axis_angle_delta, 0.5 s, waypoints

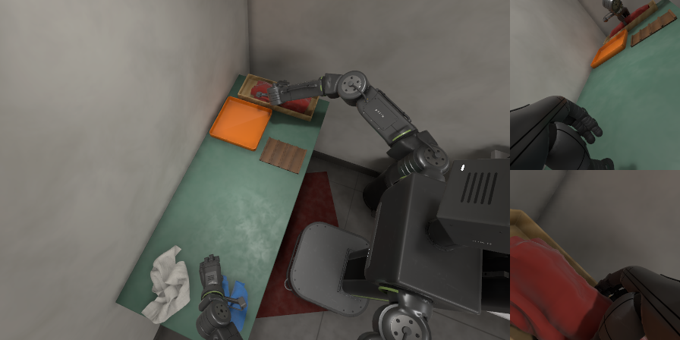R 568 -556 835, 1 -21 -98, 5 -98 21, 78, tips 13 -6 104, 18 84 105, 3 84 105, -11 85 102, -23 81 89. L 514 231 887, 12 -16 -98, -56 80 -20, 27, tips 13 -19 104, 18 -59 105, 4 -59 105, -10 -59 102, -23 -61 92. Base. Camera 383 213 1783, 15 -36 -92, -93 -36 -1

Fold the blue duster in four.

right position: -0.2 0.7 4.9; rotation: 0.89 0.09 0.44 5.1; thumb: 0.0 0.0 0.0; index: 0.0 0.0 0.0; middle: 0.0 0.0 0.0; ring: 0.0 0.0 0.0; little: -0.1 0.3 -0.2
left gripper: 2.7; thumb: 0.0 0.1 0.0; index: 0.0 0.0 0.0; middle: 0.0 -0.1 0.0; ring: 0.0 0.0 0.0; little: 0.0 0.0 0.0
base: 0.0 0.0 0.0
